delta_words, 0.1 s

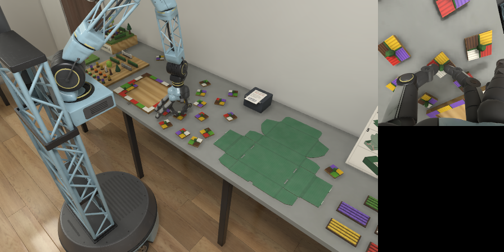R -75 964 1204, 0 100 0, -98 0 -18, 11, tips 0 -18 176, 30 124 157, 0 17 178, -30 124 157. Base. Camera 999, -2 66 75, 100 2 0

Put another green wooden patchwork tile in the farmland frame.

R left 1 up 11 cw 1 close 11t500507497i500493506m500487495r500493506 B500500500
